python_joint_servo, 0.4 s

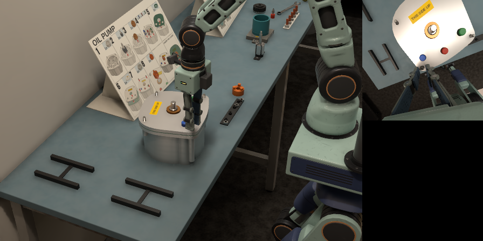R joints -19 13 -3 125 0 42 23, 390 103 166, 0 -1 -100, -13 -99 1, 21. Torso joints 387. Base. Camera -125 1283 1101, 34 -73 -59, -91 -42 -1
arm.servo_j([-0.334, 0.232, -0.053, 2.182, 0.003, 0.728, 0.410])
arm.gripper.move(0.021)
torso.move(0.387)
base.move(0.000, 0.000, 0.000)

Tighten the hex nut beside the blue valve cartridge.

arm.servo_j([-0.193, 0.233, 0.095, 2.181, -0.047, 0.730, -0.450])
